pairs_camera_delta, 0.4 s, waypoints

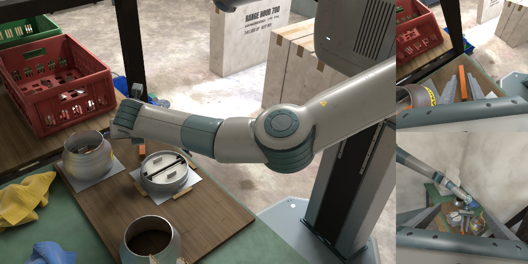R -38 -384 906, -11 89 -45, -99 -15 -6, 128. L -168 11 1026, -9 17 98, 99 -10 11, 34. Camera 707, -1 -78 -63

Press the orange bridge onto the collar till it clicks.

R: position x=+0 y=+0 z=+0 rotation rx=+0.0 ry=-0.1 rz=+0.1 | L: position x=-1 y=+15 z=+22 rotation rx=+0.0 ry=+0.1 rz=-0.1
